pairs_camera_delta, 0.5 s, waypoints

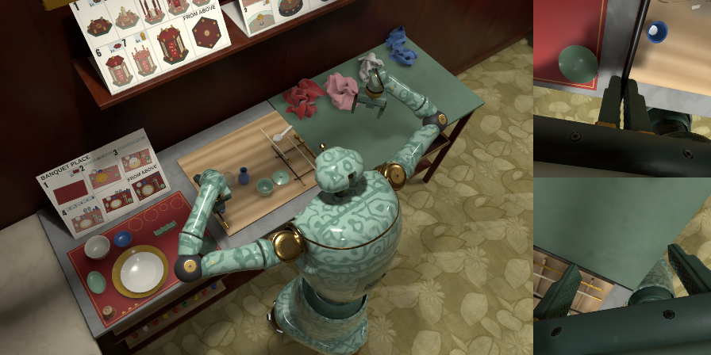R 414 -270 1839, -4 52 85, 97 22 -9, 99. L -188 120 1647, -5 50 86, 83 -46 31, 6. Base. Camera 1627, 3 -54 -84

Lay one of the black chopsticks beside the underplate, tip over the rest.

R: position x=+0 y=+0 z=+0 rotation rx=+0.0 ry=+0.0 rz=+0.0 | L: position x=-121 y=+118 z=-5 rotation rx=+0.2 ry=-1.0 rz=+0.5 grip=-6 | base forward=+0 left=+0 turn_left=+0.0
